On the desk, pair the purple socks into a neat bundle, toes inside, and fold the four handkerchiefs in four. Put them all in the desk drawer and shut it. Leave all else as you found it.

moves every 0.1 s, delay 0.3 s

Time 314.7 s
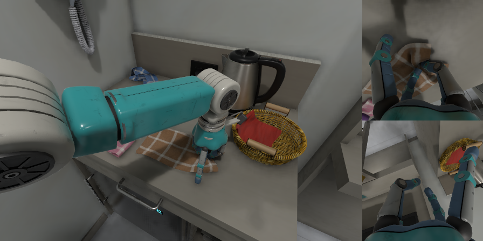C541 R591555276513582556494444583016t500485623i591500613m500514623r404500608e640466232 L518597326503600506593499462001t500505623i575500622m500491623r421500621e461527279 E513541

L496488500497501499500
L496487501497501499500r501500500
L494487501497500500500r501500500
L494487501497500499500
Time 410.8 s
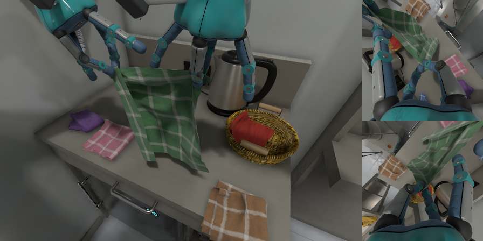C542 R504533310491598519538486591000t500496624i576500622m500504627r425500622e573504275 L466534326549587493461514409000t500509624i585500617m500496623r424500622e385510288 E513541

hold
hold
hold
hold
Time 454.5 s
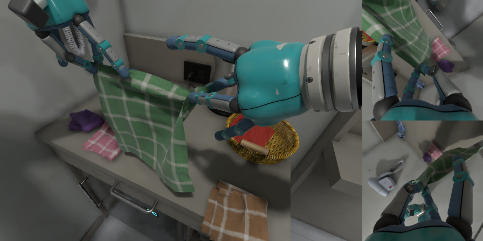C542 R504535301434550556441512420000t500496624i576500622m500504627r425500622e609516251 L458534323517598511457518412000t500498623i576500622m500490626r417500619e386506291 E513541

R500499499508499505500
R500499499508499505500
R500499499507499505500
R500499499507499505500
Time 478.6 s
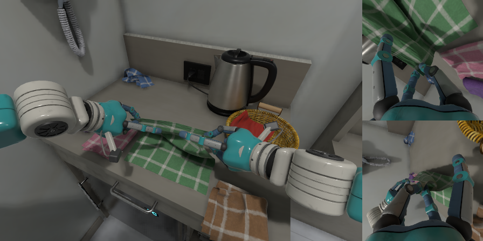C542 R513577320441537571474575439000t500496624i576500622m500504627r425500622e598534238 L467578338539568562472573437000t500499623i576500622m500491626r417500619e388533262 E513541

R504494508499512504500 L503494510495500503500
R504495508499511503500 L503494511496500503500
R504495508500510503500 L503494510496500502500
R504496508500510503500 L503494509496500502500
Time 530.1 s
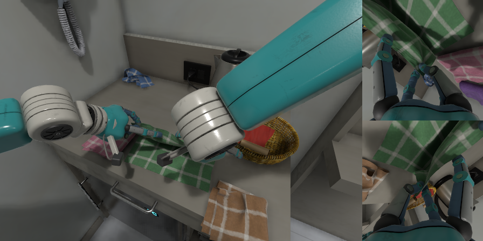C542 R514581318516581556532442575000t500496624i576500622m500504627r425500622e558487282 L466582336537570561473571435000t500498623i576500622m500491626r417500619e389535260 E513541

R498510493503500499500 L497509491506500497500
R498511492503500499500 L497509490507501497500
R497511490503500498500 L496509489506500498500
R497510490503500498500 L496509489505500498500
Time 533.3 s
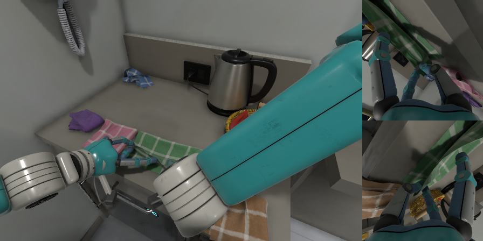C542 R510593306517579559531439573000t500494623i584500618m500504626r417500618e552499277 L463593326542553573479585451000t500502622i583500618m500491625r413500616e392542237 E513541

Rt500499500m500502500 Lm500498500r497500497
Rt500501500
Lt500499500
hold
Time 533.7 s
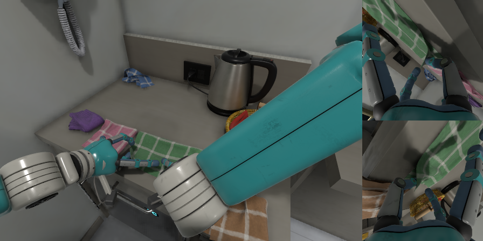C542 R510593306517579559531439573020t500484623i594500610m500516622r404500609e552499277 L463593326542553573479585451019t500516623i595500610m500484623r407500611e392542237 E513541

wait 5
R499498496 L498498497
R497497493 L497498494
R496495491 L496497491
R496494489 L495495489
R497493489 L494494489
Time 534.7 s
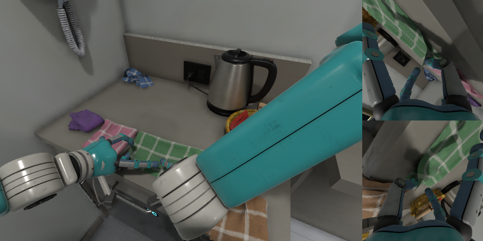C542 R510593305517579559531439573018t500485623i596500609m500516623r404500609e552499277 L462592325542553573479585451018t500515623i596500608m500484623r407500611e391542236 E513541

R498491490 L494493490
R500490490 L495491490
R503489490 L495489491
R504488491 L495488492
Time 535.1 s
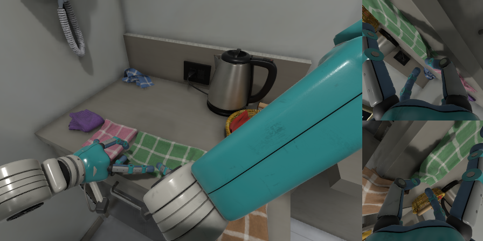C542 R508591300517579559531439573018t500485623i596500609m500516623r404500609e551498277 L460591321542553573479585451018t500515623i596500608m500484623r407500611e389541232 E513541

R505488493 L495488494
R505490494 L496490496
R504492496 L498492497
R502495498 L499495498
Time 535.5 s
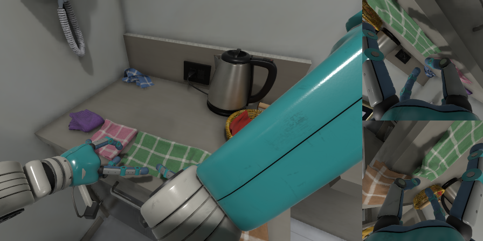C542 R509586296517579559531439573018t500485623i596500609m500516623r404500609e552495279 L458586317542553573479585451018t500515623i596500608m500484623r407500611e385539229 E513541

hold
hold
hold
hold
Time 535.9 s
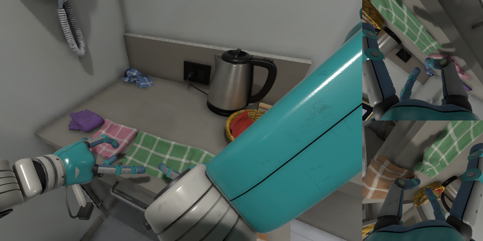C542 R511584295517579559531439573018t500485623i596500609m500516623r404500609e553493280 L457584316542553573479585451018t500515623i596500608m500484623r407500611e383538228 E513541

hold
L500499501
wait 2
L500498499
hold
R504497498
R510494494498498500500
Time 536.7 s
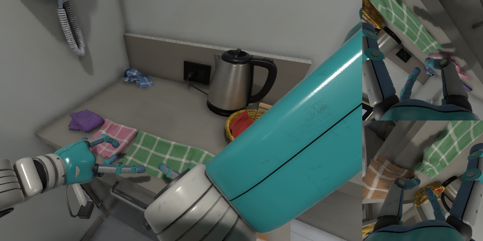C542 R511584295517579559531439573018t500485623i596500609m500516623r404500609e553493280 L457584316542553573479585451018t500515623i596500608m500484623r407500611e383538228 E513541

R517491491496497500500
R522489488495496500500
R527487486495496500500
R531487484494495500500
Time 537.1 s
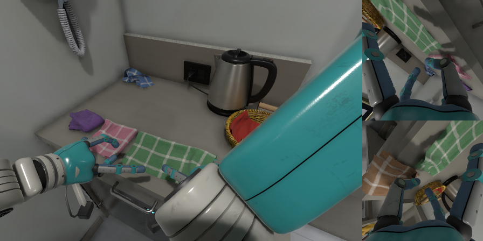C542 R514582293516580558530440575018t500485623i596500609m500516623r404500609e555491281 L457584316542553573479585451018t500515623i596500608m500484623r407500611e383538228 E513541

R533490483494495500500
R534494482494495501500
R534496483494495501500
R534496483494495500500
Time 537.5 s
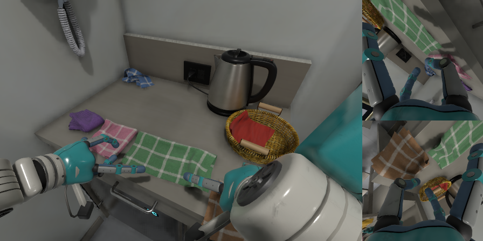C542 R526578287512585552524447581018t500485623i596500609m500516623r404500609e566484283 L457584316542553573479585451018t500515623i596500608m500484623r407500611e383538228 E513541

R534497483494495500500
R534498483494495500500
R533498484494495500500e541495487
R531498485495496500500e548501481
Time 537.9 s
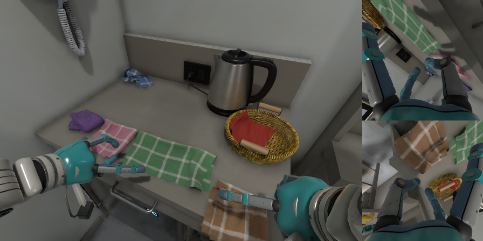C542 R541576280508589544518455587018t500485623i596500609m500516623r404500609e580477282 L457584316542553573479585451018t500515623i596500608m500484623r407500611e383538228 E513541

R527499487496497500500e544503479 Le499499502
R520499490496497500500e533503481
R512498493e522501487
R505498497e511500494
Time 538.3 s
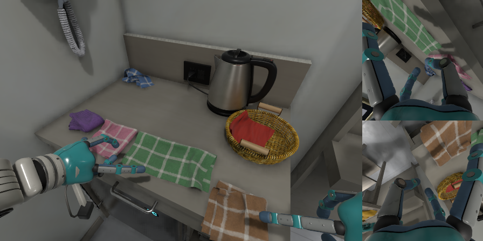C542 R556576273505593537512463592018t500485623i596500609m500516623r404500609e598475277 L457584316542553573479585451018t500515623i596500608m500484623r407500611e383538228 E513541

hold
R500499500500500500500
hold
Le498498504
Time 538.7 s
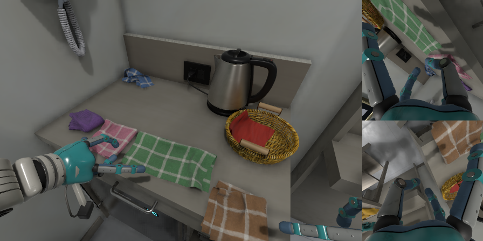C542 R560576270504594534510466593018t500485623i596500609m500516623r404500609e608476271 L457584316542553573479585451018t500515623i596500608m500484623r407500611e383537229 E513541

Le492494513
L500500499e487491520
Le487489523
Le488488524
Le489487526
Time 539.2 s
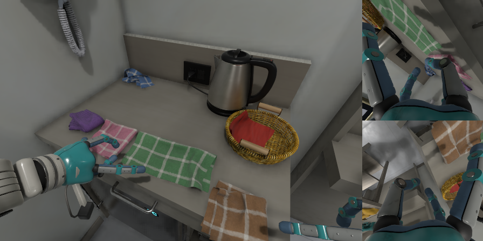C542 R560576270504594534510466593018t500485623i596500609m500516623r404500609e608476271 L457584316542553573479585451018t500515623i596500608m500484623r407500611e381536231 E513541

L500498500499499500500t500507500m500493501e492489523
L503497501497496499500t500509500m500491501e499496515
L506495501495494498500t500508500m500492500
L510494500494492498500
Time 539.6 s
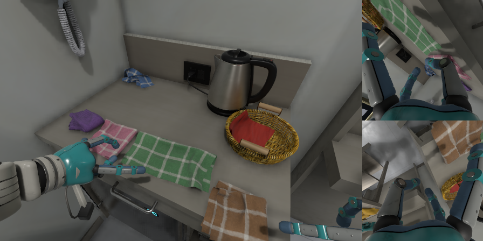C542 R560576270504594534510466593018t500485623i596500609m500516623r404500609e608476271 L457584316542553574479585452018t500515623i596500608m500484623r407500611e376531241 E513541

L512493501493490498500
L513492502491488497500
L514492502490487497500
L515493502490487497500
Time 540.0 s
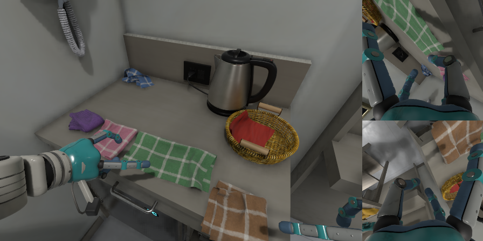C542 R560576270504594534510466593018t500485623i596500609m500516623r404500609e608476271 L459583317537557574485582445034t500524623i596500608m500476623r407500611e377531246 E513541

L514494502491488497500
L514494502491488497500
L514495501490487497500
L514495501490487497500e527510508
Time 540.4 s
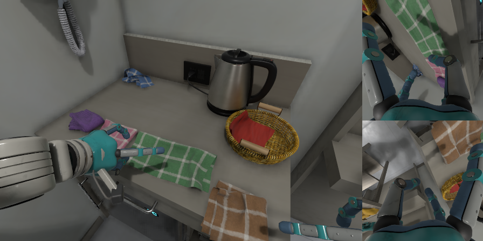C542 R560576270504594534510466593018t500485623i596500609m500516623r404500609e608476271 L465580317526566571501573432035t500524623i596500608m500476623r407500611e386537249 E513541

L515496502491487497500e527509509
L514497502491487497500
L514497501490487497500
L514498501490488497500
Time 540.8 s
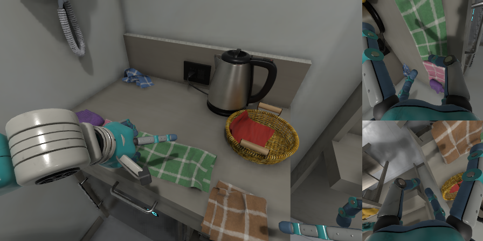C542 R560576270504594534510466593018t500485623i596500609m500516623r404500609e608476271 L471578318517575564518562424036t500524623i596500608m500476623r407500611e397542252 E513541

L514499502491488497500
L514499502491487497500
L514499501490487497500
L515500501490487497500
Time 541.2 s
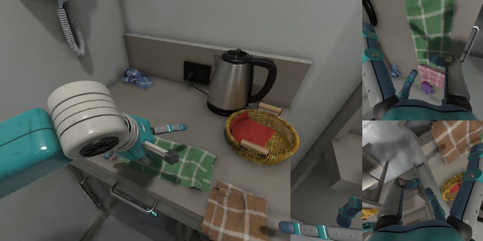C542 R560576270504594534510466593018t500485623i596500609m500516623r404500609e608476271 L478578319509583555536549421036t500524623i596500608m500475623r407500611e410545254 E513541

L515500502491487497500
L514501501491487497500
L514502501491488497500
L514503501491488497500
